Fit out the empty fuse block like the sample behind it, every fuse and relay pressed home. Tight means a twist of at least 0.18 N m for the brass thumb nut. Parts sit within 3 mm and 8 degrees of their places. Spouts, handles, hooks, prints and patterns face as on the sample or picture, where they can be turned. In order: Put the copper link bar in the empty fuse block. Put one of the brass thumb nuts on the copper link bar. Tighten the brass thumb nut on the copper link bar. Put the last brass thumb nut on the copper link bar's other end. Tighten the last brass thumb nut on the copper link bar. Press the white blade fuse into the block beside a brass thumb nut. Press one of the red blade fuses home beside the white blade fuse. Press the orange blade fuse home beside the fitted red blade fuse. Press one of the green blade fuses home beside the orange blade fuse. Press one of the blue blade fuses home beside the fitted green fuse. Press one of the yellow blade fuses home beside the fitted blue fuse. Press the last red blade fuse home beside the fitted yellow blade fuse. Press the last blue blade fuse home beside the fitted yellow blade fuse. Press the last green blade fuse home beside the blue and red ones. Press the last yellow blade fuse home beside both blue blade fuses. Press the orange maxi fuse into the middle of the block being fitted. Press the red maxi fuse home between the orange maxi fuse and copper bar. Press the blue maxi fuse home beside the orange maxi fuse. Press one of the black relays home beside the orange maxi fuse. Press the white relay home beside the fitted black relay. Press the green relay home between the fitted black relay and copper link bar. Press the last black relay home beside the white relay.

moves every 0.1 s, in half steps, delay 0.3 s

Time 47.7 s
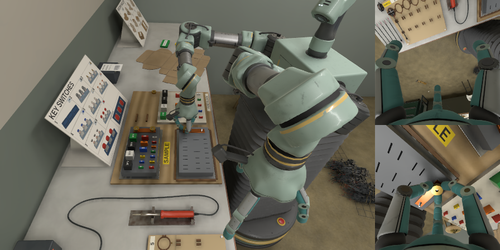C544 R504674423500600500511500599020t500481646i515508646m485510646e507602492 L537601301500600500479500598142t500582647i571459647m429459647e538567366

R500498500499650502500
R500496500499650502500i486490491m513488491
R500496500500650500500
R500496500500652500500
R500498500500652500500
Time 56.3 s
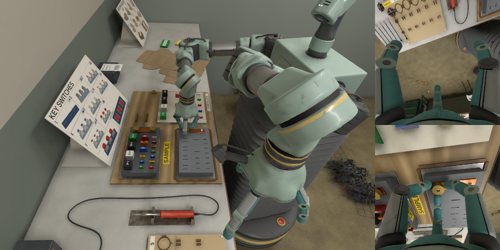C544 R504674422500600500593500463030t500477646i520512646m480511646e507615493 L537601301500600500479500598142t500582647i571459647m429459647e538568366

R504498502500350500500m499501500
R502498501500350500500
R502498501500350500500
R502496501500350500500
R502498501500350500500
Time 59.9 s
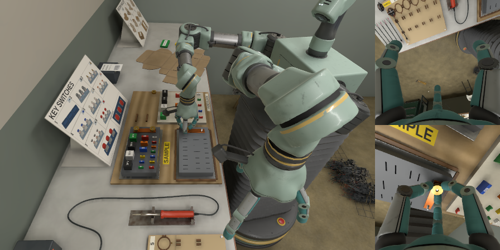C544 R504674423500600500543500590019t500482646i515508646m485510646e507603492 L537601301500600500479500598142t500582647i571459647m429459647e538567366

R500496500499650502500i485491491m514489491
R500496500499650502500
R500496500499650502500
R500496500499650502500
R499496502500650500500
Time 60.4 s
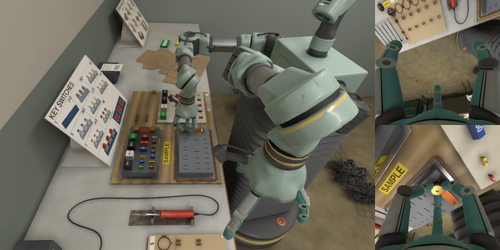C544 R504674422500600500599500512019t500482646i515509646m485510646e507612492 L537601301500600500479500598142t500582647i571459647m429459647e538567366

R499496502500650500500
R499496502500652500500
R499496502499644502500
R501496503499602502500
R501496503499554502500m513488492
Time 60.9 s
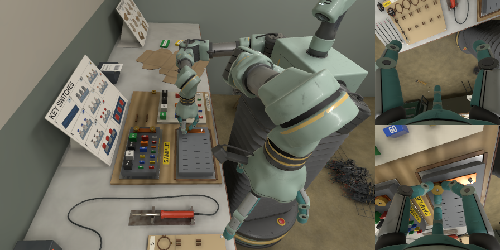C544 R504674422500600500546500411019t500482646i515509646m485510646e508621492 L537601301500600500479500598142t500582647i571459647m429459647e538567366

hold
hold
hold
hold
R499496502500484500500t500506497i491495496m507494496
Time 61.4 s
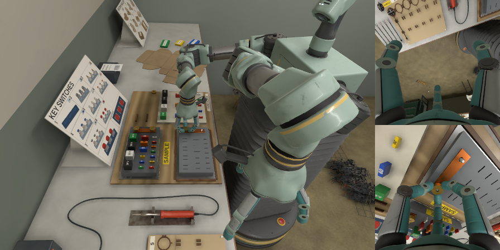C544 R504674422500600500513500401019t500482646i515508646m485509646e508625492 L537601301500600500479500598142t500582647i571459647m429459647e538567366

R499496502500464500500t500499500i499500500m501500500
R499496502500430500500t500499500i501501500m499501500
R501496503500400500500t500497500i502501500m498501500
R501496503502374501500t500497500i503500499m497502500
R504496502502360501500t500497500
R502498501500352500500m498501500e495460502
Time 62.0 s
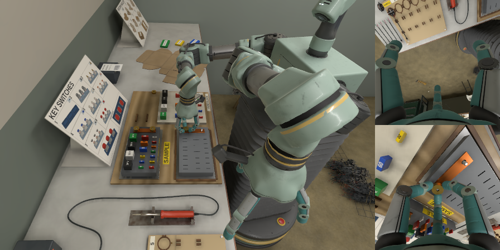C544 R504674422500600500544500410024t500480646i517511647m483510646e508621492 L537601301500600500479500598142t500582647i571459647m429459647e538567366

R504498502500350500500m499500500
R504498502500350500500i501501500m499500500
R502496501500350500500t500499500m499500500
R502496501500350500500
R502498501500350500500m499500500
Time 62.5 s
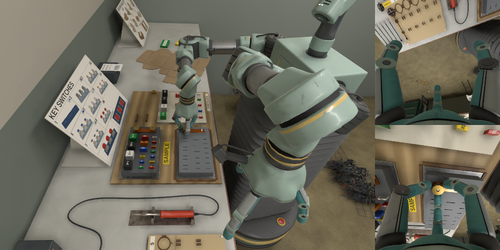C544 R504674423500600500600500495029t500477646i520511646m481512646e507612493 L537601301500600500479500598142t500582647i571459647m429459647e538568366

R502498501500350500500
R502498501502350501500
R502496501502350501500
R502496501500348500500
R502498501500348500500
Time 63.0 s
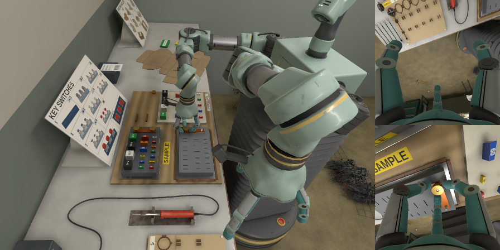C544 R504674422500600500549500587031t500476646i520511646m480512646e507603492 L537601301500600500479500598142t500582647i571459647m429459647e538567366

R501498503500350500500e501478492
R501498503500350500500
R502498501500350500500
R502496501500350500500
R502496501500350500500
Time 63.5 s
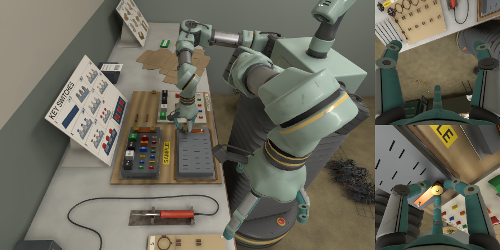C544 R504674422499600500443500582031t500476646i520511646m480512646e507597490 L537601301500600500479500598142t500582647i571459647m429459647e538567366

R504498502502350501500
R502498501502356501500
R502498501500398500500
R501496503501446498500
hold
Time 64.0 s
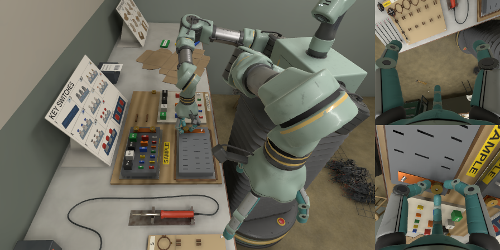C544 R504674422499600500400499497031t500476646i520511646m480512646e508591488 L537601301500600500479500598142t500582647i571459647m429459647e538567366

R501498503500496500500
R502498501
hold
Rt500504500i496498500m504498500
hold
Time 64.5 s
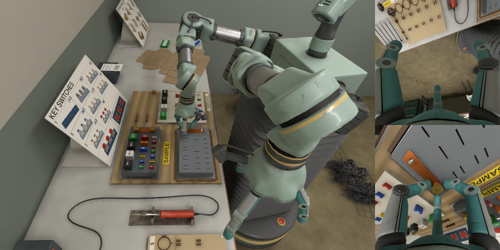C544 R504674422500600500407500464031t500476646i520511646m480512646e508589488 L537601301500600500479500598142t500582647i571459647m429459647e538567366

Rt500504500
Rt500499500i496498500m504498500
Rt500499500i498499500m504498500
Rt500506498i493496497m506496497
Rt500512495i488493493m512493493
hold
R504498502t500512495i486492492m513493492
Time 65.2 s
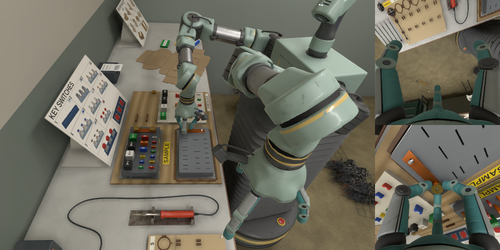C544 R504674422500600500407500464022t500479647i516509647m485509647e508589488 L537601301500600500479500598142t500582647i571459647m429459647e538567366

Rt500513494i484490491m516492491
Rt500514494i482490490m517491490
R501498503t500514493i482489489m518490489
hold
Rt500515493i481489489
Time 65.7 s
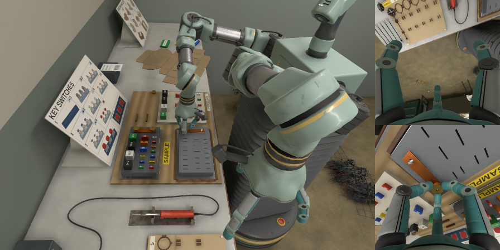C544 R504674422500600500407500464019t500482646i515509646m486509646e508590488 L537601301500600500479500598142t500582647i571459647m429459647e538567366

R502498501i480488488m519489489
Rt500516492m519489488
R502498501500502500500i479488487m520489488
R502498501500510500500m520489487
R502498501500522500500t500517491i478488486m521488487
R502498501500542500500m521488486
R502498501500564500500t500518491i477488485m521487486
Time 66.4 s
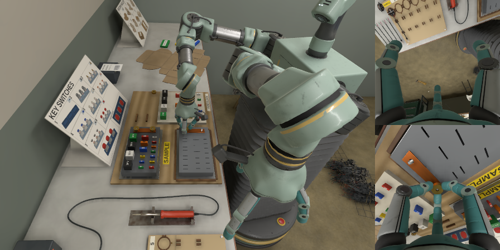C544 R504674422500600500406500466019t500482646i515509646m486509645e508590488 L537601301500600500479500598142t500582647i571459647m429459647e538567366

R502498501499582502500
R502498501499592502500i476487484m522486485
R502498501499596502500t500519490
R502498501500598500500i475487484m523486485
R502498501500598500500
